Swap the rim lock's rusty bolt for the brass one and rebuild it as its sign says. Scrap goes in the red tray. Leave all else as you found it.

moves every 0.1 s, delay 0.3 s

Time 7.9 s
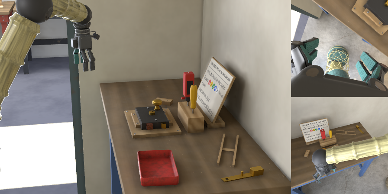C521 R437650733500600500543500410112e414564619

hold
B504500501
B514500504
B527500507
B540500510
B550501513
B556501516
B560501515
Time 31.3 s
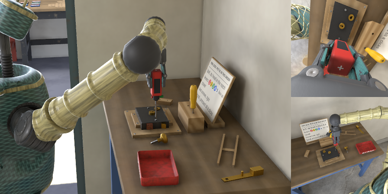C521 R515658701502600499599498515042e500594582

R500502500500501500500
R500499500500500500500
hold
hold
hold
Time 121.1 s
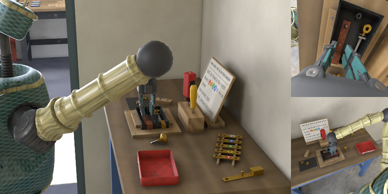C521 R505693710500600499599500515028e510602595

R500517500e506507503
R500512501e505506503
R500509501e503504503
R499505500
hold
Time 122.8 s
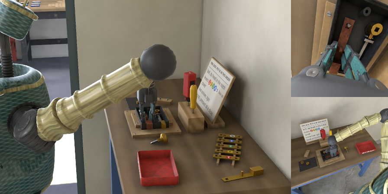C521 R506703710500600501599500515024e512605597

R503482467e491503462
R505490452500501500500e489511447
R505496443e488520438
R505499439499501500500e486526435
R506499439499502500500e483531436
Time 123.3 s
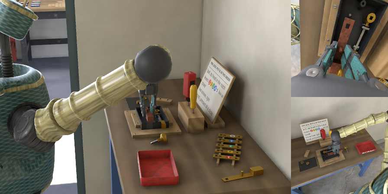C521 R506691700500600501599500514024e508603586

R505500439e481536437
R505499439498501499500e479541439
R506499440498502499500e478548443
R505500442
R505499444499501500500
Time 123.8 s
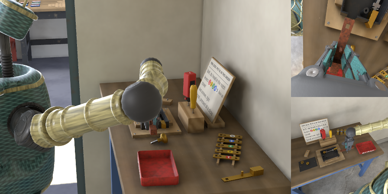C521 R509691666500600501599500512024e499620550

R505499446499501500500
R505499448
R505499449498501500500
R505501452498502500500
R504506457e479551485
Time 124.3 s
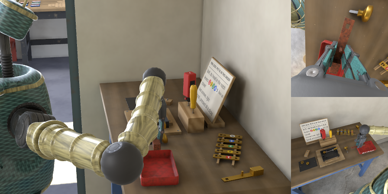C521 R512691635500600502600500510024e486652521

R503511467e478534486
R501515478e480522487
R500515487e485513491
hold
hold
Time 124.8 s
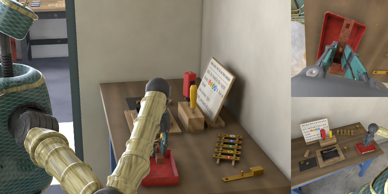C521 R514694614500600501600500508024e476682512

hold
hold
R499499501
hold
R499499501
hold
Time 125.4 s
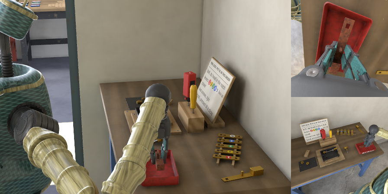C521 R514697612500600500600500508024e472685509

hold
R498507499500501500500
R497515498500502500500
R497519498
R498517500
R499513501
R500508501500500499512
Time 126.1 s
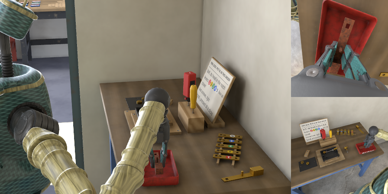C521 R513702611500600500600500506024e470688509

R500504500
hold
hold
hold
hold
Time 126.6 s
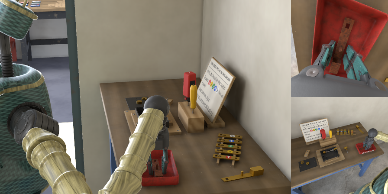C521 R513708611500600500600500506036e468691508

hold
hold
R500499500
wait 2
R499488500
R500476500
R502469501500501500500
R507469501500504500500
R524477499499512500500
R543486497500521501504
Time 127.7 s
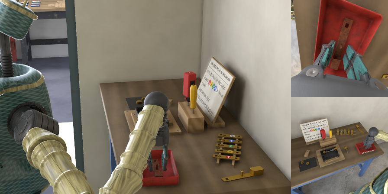C521 R513703611501600500600499506036e469689508

R556494496500527501500
R561498496500529500500
R562500496500530499500
R563500496500530499500
R563500496500530499500
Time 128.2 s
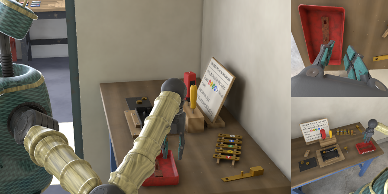C521 R530692610499600500597501478040e477678512

R563500496500531499500
R562499495500530498500
R560500495499529498500
R553501496499526499500
R543503498500521499500
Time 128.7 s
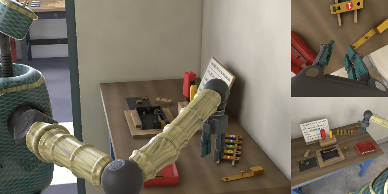C521 R565692607498600500570501428040e487663520

R527507499500513498500e510496511
R511511499500506498500
R503509499
hold
hold
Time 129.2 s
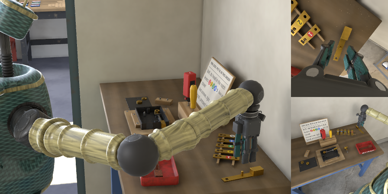C521 R590693605499600500534500406040e497652531

R499499502
hold
hold
hold
hold
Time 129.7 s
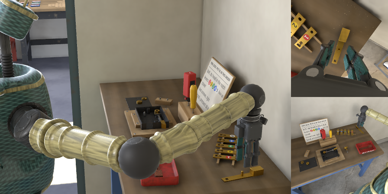C521 R591696604500600500533500406040e497653531

R497508499500501500500
R496517498
R497521497500501500500
R498520497
R499518497
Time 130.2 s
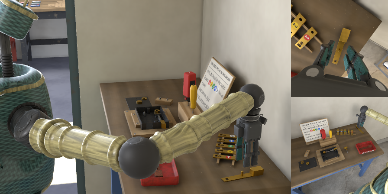C521 R590697604500600500532500405040e497653531

R500514499
R499509501
R499506502
hold
hold
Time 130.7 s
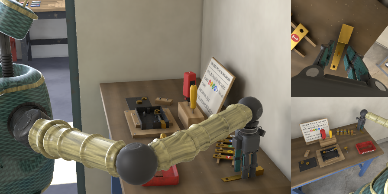C521 R590708603500600500532500405040e496657529

hold
hold
R499500501500500500478
R499500500
hold
